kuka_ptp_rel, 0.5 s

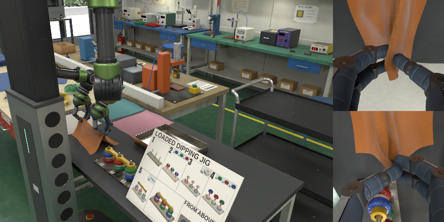R joints -49 -18 95 33 -99 57, 172 -22 98, 0 0 -100, 99 -15 0, 0, tips 0 9 140, 12 16 145, -12 19 145. L joints -16 -24 99 5 -114 8, 205 177 96, 0 0 -100, -99 15 0, 1, tips 0 14 144, 12 -5 145, -12 -3 146. Torso joints 842. Base. Camera -626 -1132 814, 69 60 -41, 66 -75 2

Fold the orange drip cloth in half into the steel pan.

R: PTP_REL {A1 -6.03, A2 -3.57, A3 8.19, A4 -4.82, A5 3.40, A6 6.99}
L: PTP_REL {A1 -0.74, A2 -5.76, A3 9.31, A4 -0.40, A5 4.45, A6 0.60}
L: GRIP(0.0)
